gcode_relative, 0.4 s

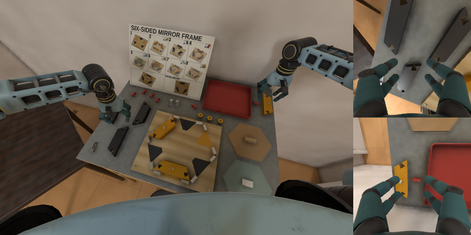R 508 -469 98, -4 -8 -100, 33 94 -9, 49, tips 19 -32 131, 19 33 131, -19 33 131, -19 -33 131. L 460 219 79, 1 8 -100, 7 -99 -8, 55, tips 19 36 131, 19 -36 130, -19 -36 130, -19 36 131. Base. Head -5 58. Camera 122 -7 585, 53 -5 -85, -9 -100 0

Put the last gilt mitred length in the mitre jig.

T1 G91 G1 X3.2 Y-34.4 Z-37.2 A-0.5 B0.1 C-1.4 S49.6
T2 G91 G1 X63.6 Y37.9 Z-18.2 A1.3 B1.3 C-14.9 S55.5
